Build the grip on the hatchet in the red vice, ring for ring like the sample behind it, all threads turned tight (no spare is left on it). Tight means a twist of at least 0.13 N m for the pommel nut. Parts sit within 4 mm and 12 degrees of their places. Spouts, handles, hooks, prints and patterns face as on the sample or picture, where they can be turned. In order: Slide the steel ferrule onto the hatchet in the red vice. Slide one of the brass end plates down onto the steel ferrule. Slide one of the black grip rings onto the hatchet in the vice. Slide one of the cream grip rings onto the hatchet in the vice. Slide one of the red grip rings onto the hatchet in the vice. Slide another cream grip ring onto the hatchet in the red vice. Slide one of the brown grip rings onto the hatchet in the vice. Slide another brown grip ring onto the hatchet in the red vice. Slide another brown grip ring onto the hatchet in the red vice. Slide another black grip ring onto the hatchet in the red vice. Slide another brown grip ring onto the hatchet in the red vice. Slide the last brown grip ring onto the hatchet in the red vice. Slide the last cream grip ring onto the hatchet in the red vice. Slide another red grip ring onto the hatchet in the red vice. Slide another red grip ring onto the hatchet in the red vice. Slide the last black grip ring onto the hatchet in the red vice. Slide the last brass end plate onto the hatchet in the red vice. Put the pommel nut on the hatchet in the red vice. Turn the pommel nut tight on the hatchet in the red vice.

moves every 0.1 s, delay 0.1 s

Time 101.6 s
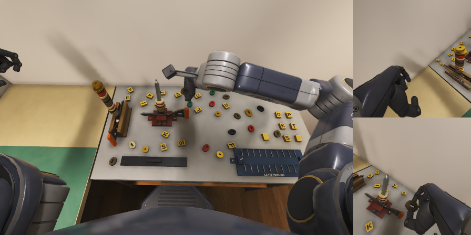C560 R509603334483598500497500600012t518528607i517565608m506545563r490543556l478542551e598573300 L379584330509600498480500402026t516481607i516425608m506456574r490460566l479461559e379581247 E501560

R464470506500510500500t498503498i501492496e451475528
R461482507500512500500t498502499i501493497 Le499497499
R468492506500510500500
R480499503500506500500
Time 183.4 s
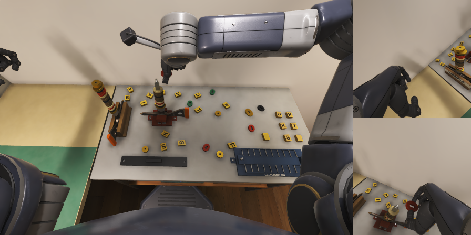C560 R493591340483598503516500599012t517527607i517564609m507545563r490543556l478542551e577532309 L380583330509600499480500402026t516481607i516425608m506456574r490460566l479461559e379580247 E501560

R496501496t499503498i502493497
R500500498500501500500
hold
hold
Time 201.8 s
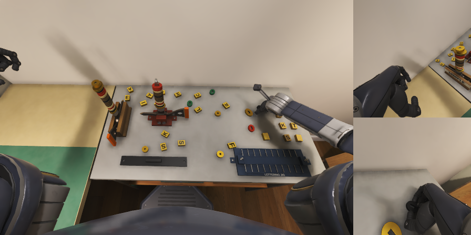C560 R610663353489598513577500564014t517525606i518565608m506543574r490540566l479539560e623580263 L379583330509600499480500402026t516481607i516425608m506456574r490460566l479461559e379580247 E501560

R500494499m500500497r500500497e501495502
R500486499t501510497i502489496m500500497r500500497l501501498e503489502
R497475499500498500500i501489495m500500497l501501498e506483498
R491467498500495500500m500500497r500500497l501501498e507478497
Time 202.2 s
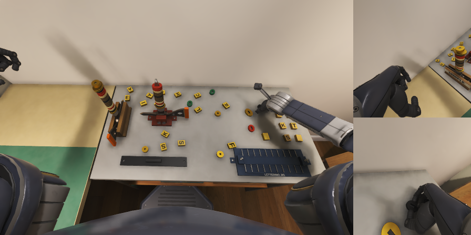C560 R610661353489598513577500564011t518527606i518565608m506543570r490540562l479539557e623578263 L379583330509600498480500402026t516481607i516425608m506456574r490460566l479461559e379580247 E501560

R477465497500493500500m500500497l500500498e505479500
R463467496500492500500m500500497r500501497l500500498e503483503
R456470494500491500500e500486508
R453472494500490500500m500500497r500501498l500501498e498487512
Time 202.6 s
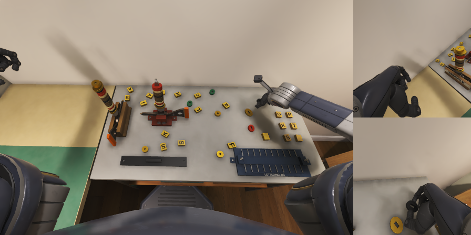C560 R600646352488598512571500571011t518527607i517564608m506543566r490540559l479540554e625569263 L379583330509600499480500402026t516481607i516425608m506456574r490460566l479461559e378580247 E501560

R453473494500490500500e497488514
R454473494500491500500e496489516
R454473494500491500500m500501499r499501499l500501499e495488518
R453473494500491501500e491489522
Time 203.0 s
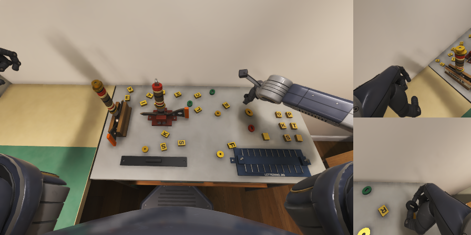C560 R579634350487599511560499580011t518527607i517564608m506543564r490541557l478541552e624564268 L379583330509600498480500402026t516481607i516425608m506456574r490460566l479461559e379580247 E501560

R454473494500491501500e490487523
R454473494500490500500e486488526
R454472494500490500500e484488527
R454472494500491500500e483489528
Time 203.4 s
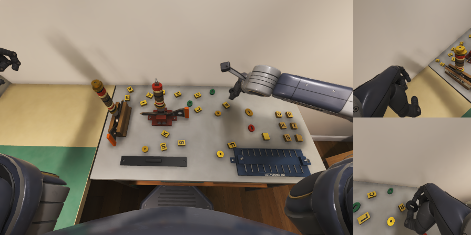C560 R558622347485598509548499588012t518527607i517564608m506544563r490542556l478542551e620558278 L379583330509600498480500402026t516481607i516425608m506456574r490460566l479461559e379580247 E501560

R454473493499491501500e480488528 Le500501500
R454473493499491501500e476486528
R454473494500491500500e476486527
R454473494500490500500e473488526
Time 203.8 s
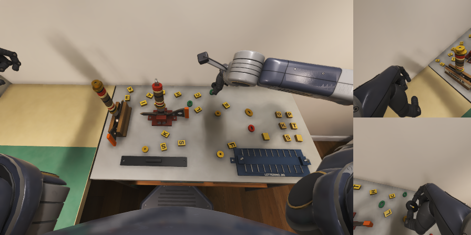C560 R538610345484598506535500594012t518527607i517564608m506544563r490542556l478542551e611552291 L379583330509600499480500402026t516481607i516425608m506456574r490460566l479461559e379580247 E501560

R454473493500490500500e470489525
R454472494500491500500e467487524
R454474494500491501500e466487521
R454477493500491501500t499510495m500501500r500501499e465490519
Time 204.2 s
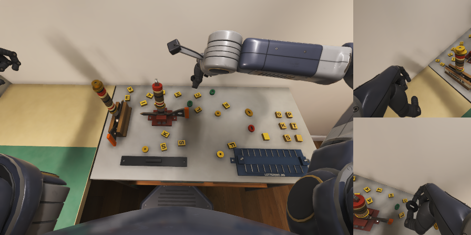C560 R517598342484599504521500598012t518527607i517564608m506544563r490542556l478542551e598547302 L379583330509600498480500402026t516481607i516425608m506456574r490460566l479461559e379580247 E501560

R452484493500491500500e462494519
R453492493500491500500e463495516
R465498495501493501500
R479501497501496501500
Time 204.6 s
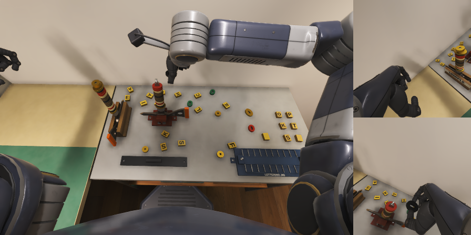C560 R496591340483599501507500600012t517528607i517565608m506545563r490543556l478542551e581542310 L380583330509600498480500402026t516481607i516425608m506456574r490460566l479461559e379580247 E501560

R491501498500498501500
R498500498
R500500499
hold
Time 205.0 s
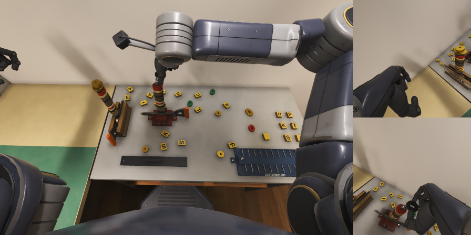C560 R489591339483598500503500600012t517528607i517565608m506545563r490543556l478542551e577543312 L380582330509600499480500402026t516481607i516425608m506456574r490460566l479461559e379580247 E501560

hold
hold
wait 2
R502499498
R503499498
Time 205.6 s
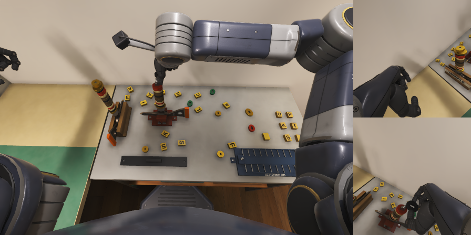C560 R489591339482598501503500600012t517528607i517565608m506545563r490543556l478542551e577543312 L380582330509600498480500402026t516481607i516425608m506456574r490460566l479461559e379580247 E501560

hold
hold
hold
R495501500
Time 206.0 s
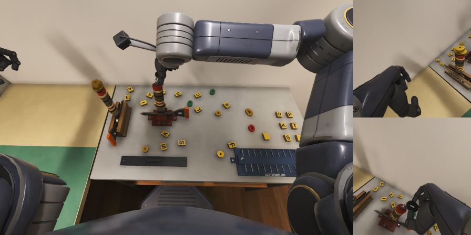C560 R490591339482598501503500600012t517528607i517565608m506545563r490543556l478542551e577543312 L380582330509600498480500402026t516481607i516425608m506456574r490460566l479461559e379580247 E501560

R491503500
R491504500
R494504500500499500500
R497504499
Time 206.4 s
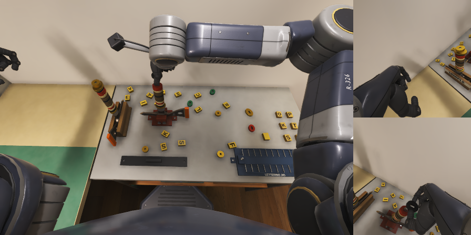C560 R486593339482598500503500600012t517528607i517565608m506545563r490543556l478542551e574544313 L380582330509600498480500402026t516481607i516425608m506456574r490460566l479461559e379580247 E501560

R500504499
R501506499
R501508499
R501508499e498500500
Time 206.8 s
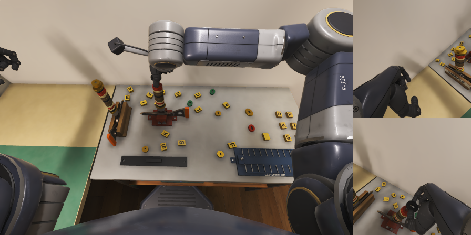C560 R485595340482598500502500600012t517528607i517565608m506545563r490543556l478542551e573545313 L380582330509600499480500402026t516481607i516425608m506456574r490460566l479461559e379580247 E501560

R501509499e498500500
R501510499e499505501
R501511499
R501512499
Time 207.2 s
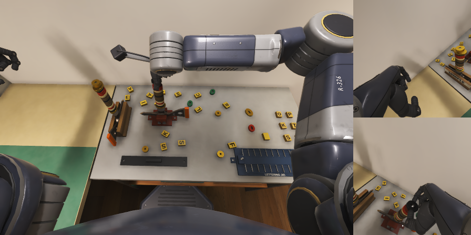C560 R485600340482598500502500600012t517528607i517565608m506545563r490543556l478542551e573547314 L380582330509600499480500402026t516481607i516425608m506456574r490460566l479461559e379580247 E501560

R501508499
R501503499
hold
hold
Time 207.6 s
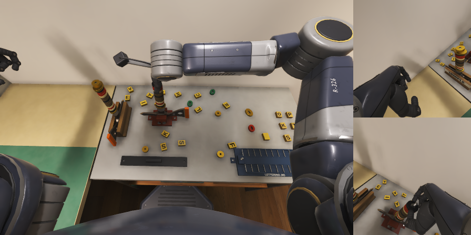C560 R485603339482598500502500600012t517528607i517565608m506545563r490543556l478542551e573549314 L380583330509600499480500402026t516481607i516425608m506456574r490460566l479461559e379580247 E501560

R503500499t500505498i501494498
R505500499t500499500i500499500
R513499499t500498500i500501500
R524497499500502500500t499497501i500503500
R538494499500506500500t499496501i500504500e529494490
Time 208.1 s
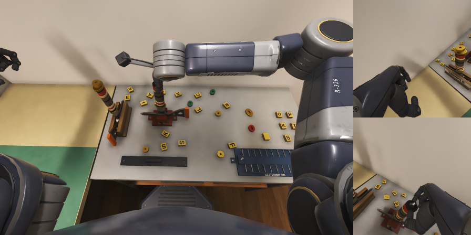C560 R488603339482598500502500600014t518526607i517565609m506545563r490543556l478542551e576549313 L380583330509600498480500402026t516481607i516425608m506456574r490460566l479461559e379580247 E501560

R547494499500511500500t499491500i499511499m500499505r500499502l500500502e532493487
R550504499500514500500t499493499i499509499m500498507r500498506l501498505e534498485
R550515501500514500500m500498508r500499504l500499503e531506484
R549521502500514499500m500500506r500499507l501498505e529510484
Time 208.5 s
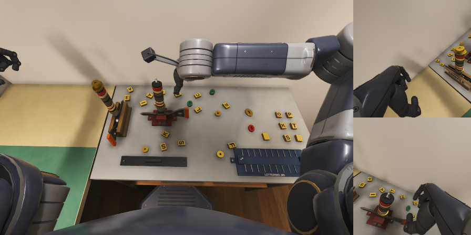C560 R506602340482598503517500599026t516519607i517574608m506544567r490542558l478541553e589548308 L380583330509600499480500402026t516481607i516425608m506456574r490460566l479461559e379580247 E501560

R549522502500515500500m500500504e529510482
R549522502500515500500r500499505e529510480
R549522502500514500500m500500502r500500502l500500502e525511479
R549522502500514500500e524509478
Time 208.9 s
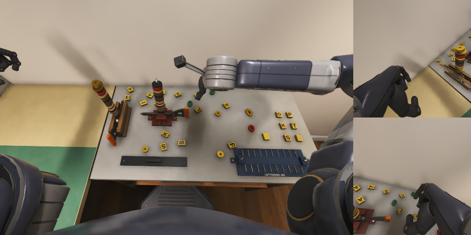C560 R527612341484598507539500592027t516518607i516576607m506543573r490540565l479539558e603552299 L379583330509600498480500402026t516481607i516425608m506456574r490460566l479461559e379580247 E501560

R549522502500515500500l500500501e522510478
R548522501500515499500e520510478 Le500499501
R548522502500514499500e519510477
R549521503500514500500e516509477
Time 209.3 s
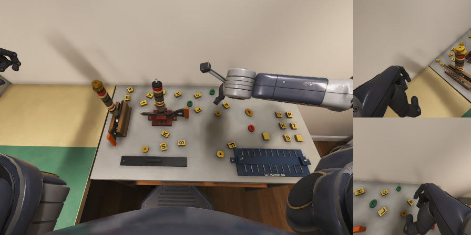C560 R549622342486598510558500581027t516518607i516576607m506543574r490540566l478539559e613557289 L379583330509600498480500402026t516481607i516425608m506456574r490460566l479461559e379580247 E501560

R549522502500515500500e516508477
R549522501500515500500e512510479
R548522501500515499500e511509481
R547524502500515499500e508511484
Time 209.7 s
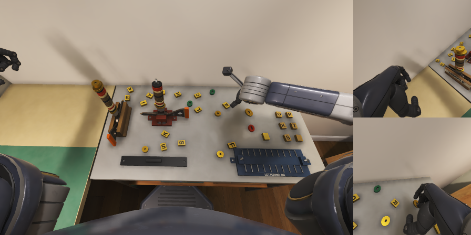C560 R570632343488598513575501567027t516518607i516576607m506543574r490540566l478539559e620560278 L379583330509600499480500402026t516481607i516425608m506456574r490460566l479461559e379580247 E501560

R544527502501515500500e505513487
R538532501501516500500
R531535501500515500500
R518529500500511500500
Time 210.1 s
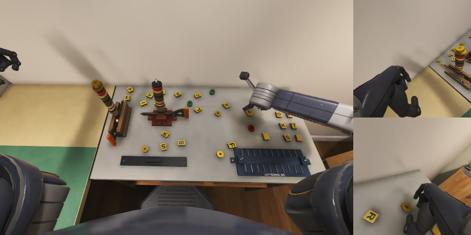C560 R589645345491598516588500547027t516518607i516576607m506543574r490540566l478539559e622567272 L379583330509600499480500402026t516481607i516425608m506456574r490460566l479461559e379580247 E501560

R507519499500507499500
R501510499
R500504500500501500500e498501504
Re499497504
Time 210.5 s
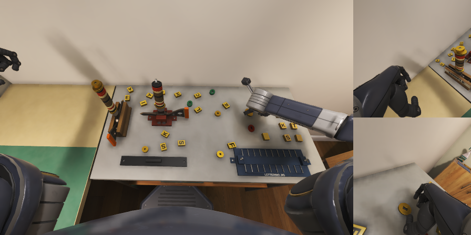C560 R594654345494599516593500537027t516518607i516576607m506543574r490540566l478539559e621574273 L379583330509600498480500402026t516481607i516425608m506456574r490460566l479461559e379580247 E501560

hold
hold
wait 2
R499500499
hold
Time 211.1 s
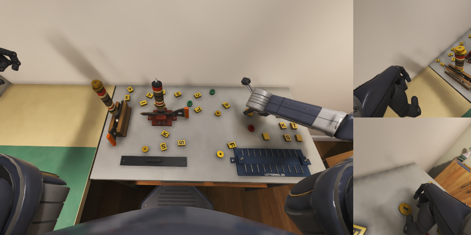C560 R594654345494599516593500536027t516518607i516576607m506543574r490540566l478539559e620573273 L379582330509600499480500402026t516481607i516425608m506456574r490460566l479461559e379580247 E501560

hold
hold
R499504500
R497510502
R497515503
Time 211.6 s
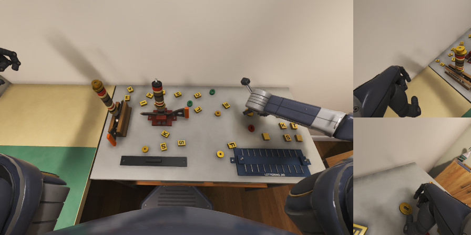C560 R594655345494599516593500536027t516518607i516576607m506543574r490540566l478539559e620574274 L379582330509600499480500402026t516481607i516425608m506456574r490460566l479461559e379580247 E501560

R498517503
R498515501
R499510500
R500505500
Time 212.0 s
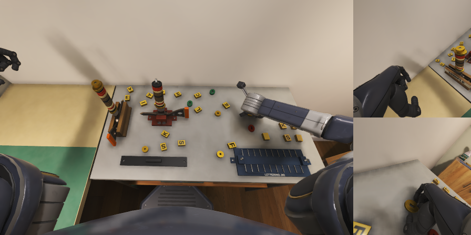C560 R592662346494599516593500536027t516518607i516576607m506543574r490540566l478539559e618579275 L379583330509600498480500402026t516481607i516425608m506456574r490460566l479461559e379580247 E501560

hold
R501501499
Rt501500500
Rt501504500i500496500
Rt501505500i500495500
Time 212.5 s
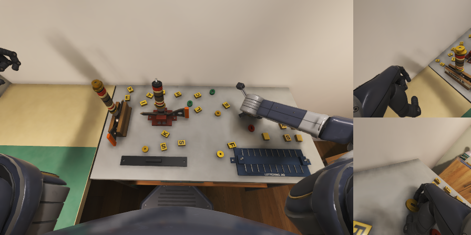C560 R593663347493598516593500536027t516518606i516576607m506543574r490540566l478539559e618579276 L379583330509600499480500402026t516481607i516425608m506456574r490460566l479461559e379580247 E501560

hold
Ri500495500
Ri500495500
hold
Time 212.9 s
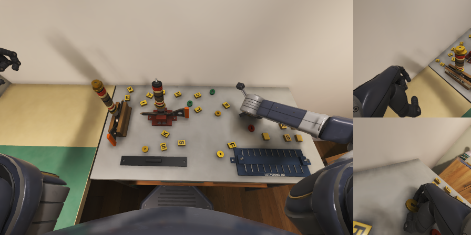C560 R593663347493598516593500536020t517522606i517570608m506543574r490540566l478539559e617579276 L379583330509600499480500402026t516481607i516425608m506456574r490460566l479461559e379580247 E501560

Rt500497500i501495500
Ri500495500
hold
Ri500495500
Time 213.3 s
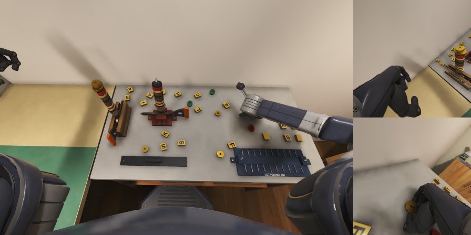C560 R593663347494598516593500536019t517520606i518565608m506543574r490540566l478539559e617579276 L379583330509600498480500402026t516481607i516425608m506456574r490460566l479461559e379580247 E501560

Rt499501500i500498499
Rt500506499i501496498m500500497r500500498l501500498
Rt500510498i501493496r500500497
Ri502492496m500500497l501500497
R501499499t500509497i502488495m500500497r500500497
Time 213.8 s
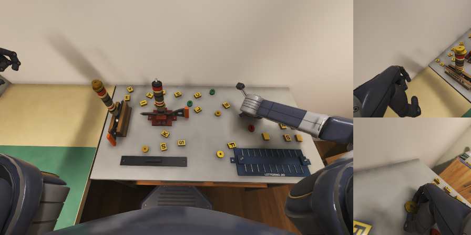C560 R592663347493598516593500536016t517523606i518564608m506543572r490540564l479539558e617579276 L379583330509600499480500402026t516481607i516425608m506456574r490460566l479461559e379580247 E501560

R501495499m500500497r500500497l501500498e501494502
R501488500t500506497i502489495m500500497l500500498
R498476500500497500500t499502498i501492497m500500497r500500497l500500498
R493466499500494500500t499501498i501493497m500500497l500500498
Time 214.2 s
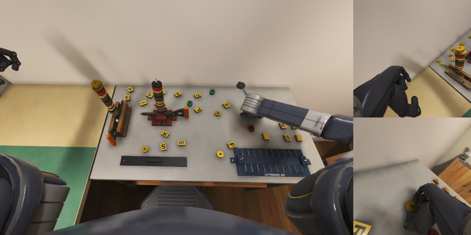C560 R592661346493599516593500536015t518524607i517565609m506543569r490540561l479540555e618577276 L379583330509600498480500402026t516481607i516425608m506456574r490460566l479461559e378580247 E501560

R480464497501491500500t499502498i501491496m500500497r500501497l500501498e505480501
R467465496501487500500t499504498i502490496m500500497l500501498e500480508
R460467496500486500500t500505498i502489495r500501498e496482513
R458469497500486500500t499506497i502488495m500501498r500501498l500501499e494484515
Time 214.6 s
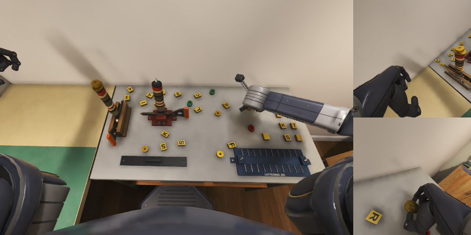C560 R584646346491598516587500549015t517524607i517565609m506544565r490541558l479540553e620569276 L379582330509600499480500402026t516481607i516425608m506456574r490460566l479461559e378580247 E501560

R457470497500486500500t499507497i502487494l500501499e492485517
R457469496500486500500t499508496m500501499r499501499e490486518
R457469495500486500500r499502499e489487518
R458469496500486500500e488488518
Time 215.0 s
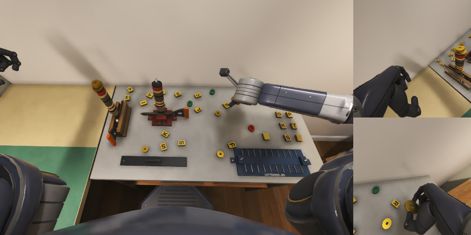C560 R565632345489598513575499566016t517524607i517565609m506545563r490542556l478542551e617562283 L379583330509600498480500402026t516481607i516425608m506456574r490460566l479461559e379580247 E501560

R458470496499486501500e485487519
R458470496499486501500e484486520
R457469496500486500500e482485519
R457469496500486500500e480485520
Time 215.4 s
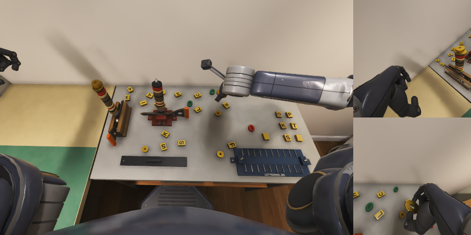C560 R546619343486599510559500581016t517524607i517565609m506545563r490543556l478542551e610556292 L379583330509600498480500402026t516481607i516425608m506456574r490460566l479461559e379580247 E501560

R458470496500486501500e479487518
R458470496500486501500e478487517
R458469496500486500500e476486517
R458469496500486500500e474486516
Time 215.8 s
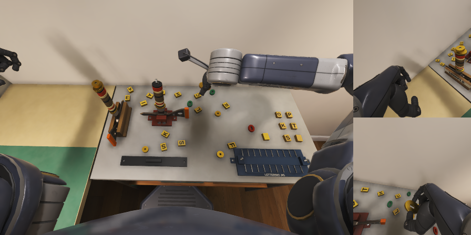C560 R526606342484599507540500592016t517524607i517565609m506545563r490543556l478542551e601550300 L379583330509600498480500402026t516481607i516425608m506456574r490460566l479461559e379580247 E501560

R457471496500486501500e472489515
R456474496500486501500e472490514
R455482496501486501500e469494514
R455491496501487501500e469497513
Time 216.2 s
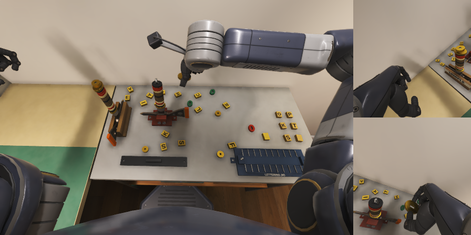C560 R507593340483599503520500598016t517524607i517565609m506545563r490543556l478542551e589544307 L379583330509600498480500402026t516481607i516425608m506456574r490460566l479461559e379580247 E501560

R466497497500490500500
R480501497500494500500
R491501498500497501500
R498500499
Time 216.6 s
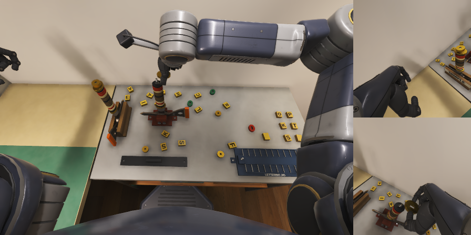C560 R491591339483599501504500600016t517524607i517565609m506545563r490543556l478542551e578543312 L380583330509600498480500402026t516481607i516425608m506456574r490460566l479461559e379580247 E501560

hold
hold
hold
hold
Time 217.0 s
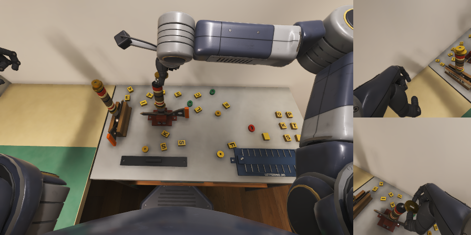C560 R490591339483598500504500600016t517524607i517565609m506545563r490543556l478542551e577544312 L380582330509600499480500402026t516481607i516425608m506456574r490460566l479461559e379580247 E501560

hold
hold
R502499498
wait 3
R496501500
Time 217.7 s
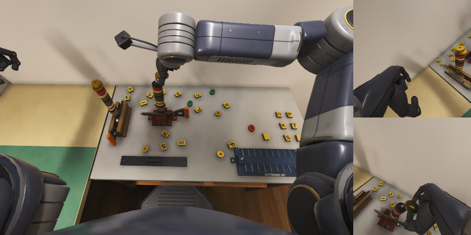C560 R490591339483598500504500600016t517524607i517565609m506545563r490543556l478542551e578544312 L380582330509600498480500402026t516481607i516425608m506456574r490460566l479461559e379580247 E501560

R491502501500499500500
R490503501
R493502500
R496502500
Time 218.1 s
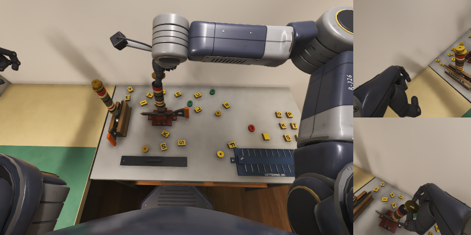C560 R487592340483598500503500600016t517524607i517565609m506545563r490543556l478542551e575545313 L380582330509600498480500402026t516481607i516425608m506456574r490460566l479461559e379580247 E501560

R498502500
R499502499
R500503499
R500505499
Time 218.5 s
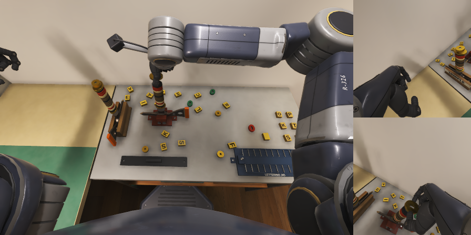C560 R485594340483598500503500600016t517524607i517565609m506545563r490543556l478542551e573545313 L380582330509600498480500402026t516481607i516425608m506456574r490460566l479461559e379580247 E501560

R501508498e500500500
R501510498e500501500
R502512498t498507497
R502515499
